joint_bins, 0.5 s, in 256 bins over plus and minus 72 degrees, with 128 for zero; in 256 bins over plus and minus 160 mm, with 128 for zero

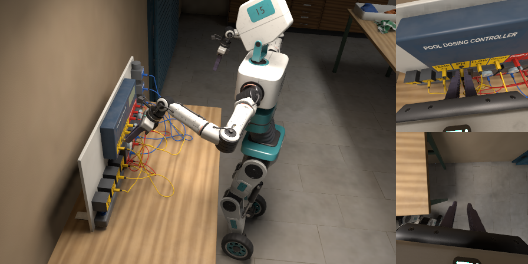R joints 132 90 -126 114 -92 81 -161, 415 -439 191, 25 2 -97, 10 -100 0, 32. L joints 138 94 -126 106 70 -68 31, 500 555 263, 61 18 -77, 29 -96 0, 12. Torso joints 389. Base. Camera -196 1679 1274, 25 -76 -59, -93 -35 6

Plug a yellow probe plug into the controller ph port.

128 128 128 128 128 128 128 64 127 126 127 126 129 131 128 0 128 128 128 128
